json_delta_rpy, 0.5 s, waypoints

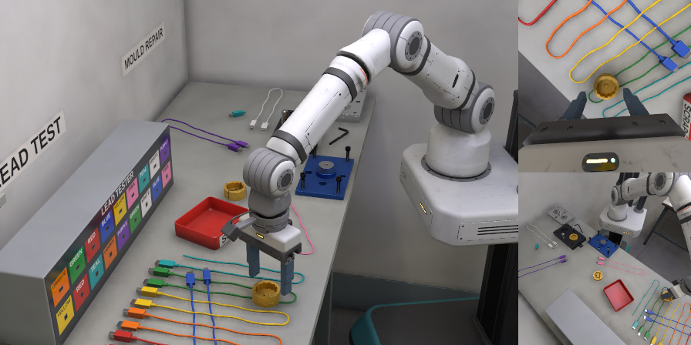R 566 431 47, -1 -1 -100, 64 -76 0, 68. Camera 700 1520 881, -9 -87 -49, -99 11 -1

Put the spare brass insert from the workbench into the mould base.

{"arm": {"position": {"x": 7.2, "y": 0.1, "z": -23.2}, "rotation": {"roll": 0.1, "pitch": 0.0, "yaw": 0.0}}}
